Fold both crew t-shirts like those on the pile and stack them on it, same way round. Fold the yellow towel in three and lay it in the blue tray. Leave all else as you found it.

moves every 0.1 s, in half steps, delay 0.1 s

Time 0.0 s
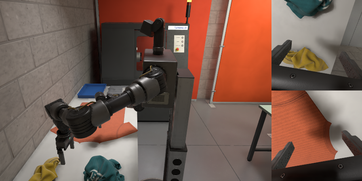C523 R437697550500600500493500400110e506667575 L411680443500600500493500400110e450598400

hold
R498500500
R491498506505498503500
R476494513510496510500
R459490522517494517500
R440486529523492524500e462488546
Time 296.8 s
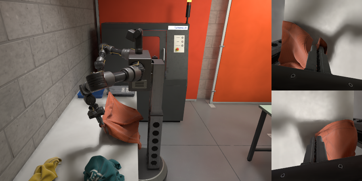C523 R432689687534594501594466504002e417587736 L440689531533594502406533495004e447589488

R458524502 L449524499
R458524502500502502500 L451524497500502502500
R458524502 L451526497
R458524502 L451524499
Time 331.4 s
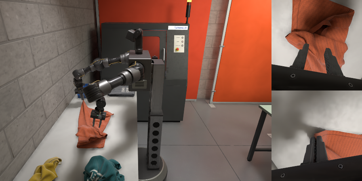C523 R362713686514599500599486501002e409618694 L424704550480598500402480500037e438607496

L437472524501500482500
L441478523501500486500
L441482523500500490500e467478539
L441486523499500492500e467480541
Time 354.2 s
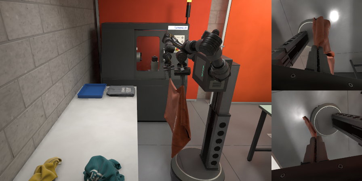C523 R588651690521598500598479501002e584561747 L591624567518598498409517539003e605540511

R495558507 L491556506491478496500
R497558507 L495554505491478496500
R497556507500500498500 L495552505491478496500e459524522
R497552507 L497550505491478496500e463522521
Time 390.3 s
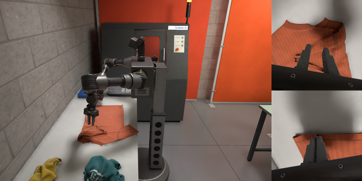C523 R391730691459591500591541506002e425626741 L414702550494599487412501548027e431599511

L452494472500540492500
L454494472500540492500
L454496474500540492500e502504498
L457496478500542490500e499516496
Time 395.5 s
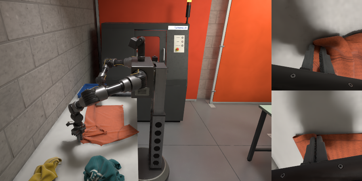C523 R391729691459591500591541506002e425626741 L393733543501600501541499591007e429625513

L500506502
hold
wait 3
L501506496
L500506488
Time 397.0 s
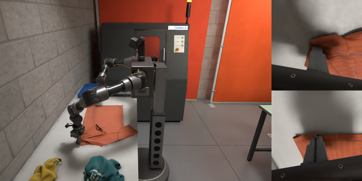C523 R391729691459591499591541506002e425626741 L393733536500600500541500591000e432624509

L499504472
L499506472
L499504474
L499504474
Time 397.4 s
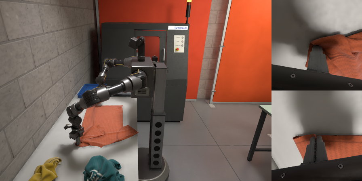C523 R391729691459591499591541506002e425626741 L392734532500600500541500591000e433624508

L500504478
hold
hold
hold
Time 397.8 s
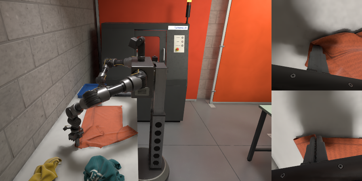C523 R391729691459591499591541506002e425626741 L392734528500600500541500591000e434624506

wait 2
R499504494 L500498498
R500506488 L500492498
R501510484500498500500 L500488498
R501508486 L500486500
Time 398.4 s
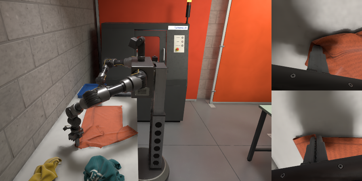C523 R391730690459591500591541506002e425627740 L392733528500600500541500591000e434624506

hold
L500494502
hold
hold
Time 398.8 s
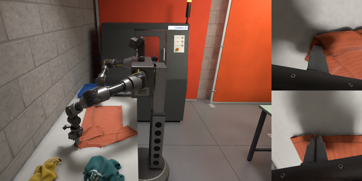C523 R391731688459591499591541507002e424628739 L392731528500600500541500591000e434623506

hold
hold
R502500500502500500522 L504488499500494502534
L506476501500490502500
R502500498 L506468501500488502500
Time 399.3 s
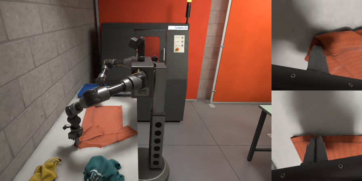C523 R391731688459591499591541507002e424628738 L392731528500600500540500592000e434622505

R502500500 L506468501500488500500
L506478501
L502490502
hold
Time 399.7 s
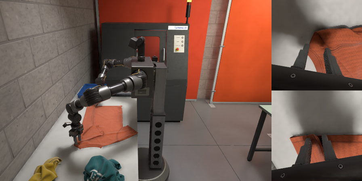C523 R392731688459591500591541507024e424628738 L394725528500600500533500594034e436619503

hold
hold
hold
hold
R508500500 L507494505500492500500
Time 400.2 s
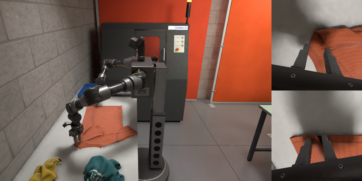C523 R392731688459591500591540507024e424628738 L394725528500600500533500594034e436619503

R516500501 L512486508500484500500
R523500502498502500500 L516482509500478500500
R523500502 L518482509500478500500
R521500502 L520482510500478500500
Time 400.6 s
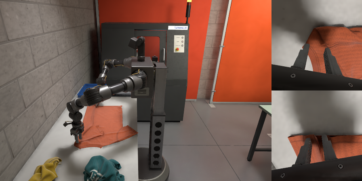C523 R395731688459591500591541506024e424628739 L396723529500600500523500597034e437618501

R518500501 L516482509500480500500
R513500502 L511488506500486500500
hold
hold
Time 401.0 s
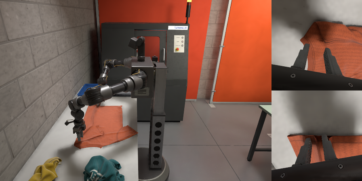C523 R398731688459591499591541506024e425629740 L399720531500600500512500599034e439617499

hold
R502496500500500498510 L509498506500494500500
R502488502501500496500 L523496512500484500500
R506480501500500492500 L537494522502474500500
R509476502500500490500 L546494526502468500500
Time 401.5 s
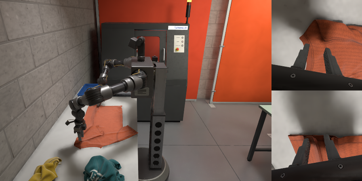C523 R398730688460592500592540506034e425628740 L400719532500600500508500600034e440617499

R513474502500500488500e495470497 L554492529500462500500
R515474503499500486500e496468501 L557492532500458498500
R519476503499500486500e496470499 L555492534500456498500e509498494
R521480504501500486500 L555494532502456498500e505500495
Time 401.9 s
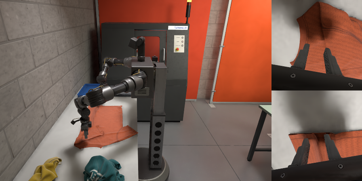C523 R400726689467594499594533506034e424623740 L410718537500600500484500599034e442617496

R523484502501500486500 L553494531500458500500e504502497
R525488501501498486500 L548496530500458500500e502504498
R525492501499500486500 L544498530500456500500e496504503
R527498503500500488500 L544500530502456498500
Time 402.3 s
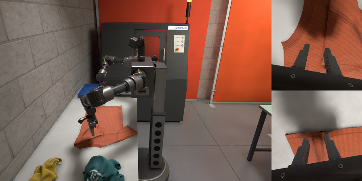C523 R404722689476597500597524506034e424619740 L420717543500600500457500590034e443618495

R529498501500500488500 L542498531502456498500
R535500500500500490500 L542500529500456498500
R540500499500500490500 L540500527500456500500
R543500500500500490500 L538500528500458500500
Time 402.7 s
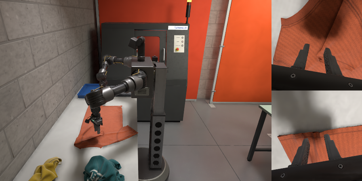C523 R410722690484599500598516506034e424618740 L428717549500600500433500574034e442619497

R545500502500500488500 L536500528500458500500
R549500501500500488500 L534498528500456500500
R553500502502500489500 L533500526500456500500
R555500502502500489500 L531500527500456498500
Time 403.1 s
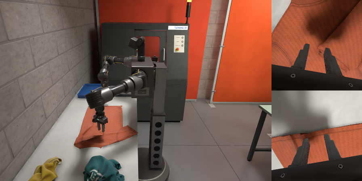C523 R418722690491600499599509506034e424618741 L435717554500600500415500552034e440621499

R555500500500500490500 L529500523500460498500e480504522
R553500500500500490500 L524500522500462500500e479500520
R545500502500500492500 L519500517500468500500
R533500500 L515500514500476500500
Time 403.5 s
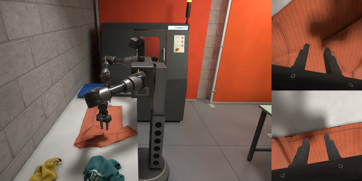C523 R429722690497600500600503506034e424620741 L440717558500600500404500527034e436622503

R518500501499500496500 L507498507
R508500499 L503500504500496500500
L500500500
L500500500
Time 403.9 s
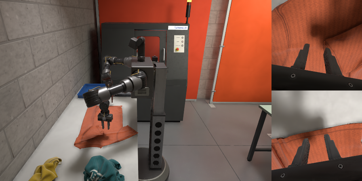C523 R433722690500600500600500506034e425620741 L442717560500600500401500517034e435622505

hold
R500496500 L500496500
R500488500e497482496 L500488500e500486500
R500474500e497468496 L500474500e500472500
R500460500e497456496 L500460500e500458500
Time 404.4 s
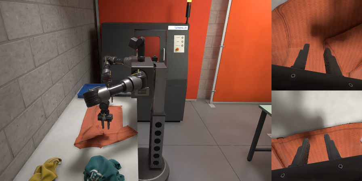C523 R433721690500600500600500506034e424619741 L442716560500600500401500516034e435622505

R500448502e500450500 L502448500e500450500
R500444502e500448502 L502444500e502450498
R500450500e500452500 L500450500e502452498
R502452500e500454500 L500452500e500452500
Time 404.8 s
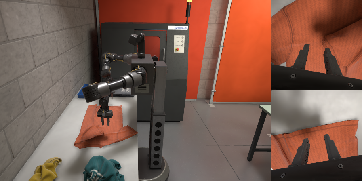C523 R433712690500600500600500506034e424610741 L442707560500600500401500517034e435613505

R502454500e500456498 L500456500e500454500
R500454500e500454500 L500454500e500454500
R500452500e500452498 L500450500e500450500
R500454500e500454498 L500454500e500454500
